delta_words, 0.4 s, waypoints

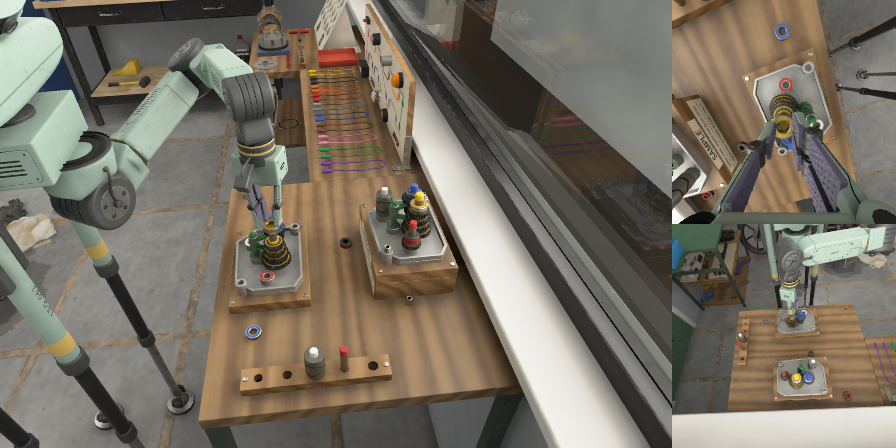R -148 538 666, 0 100 0, -97 0 25, 21. Base. Camera 708, -2 65 76, 100 3 0

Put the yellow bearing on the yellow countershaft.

R down 9 tipaway 0 B500500500
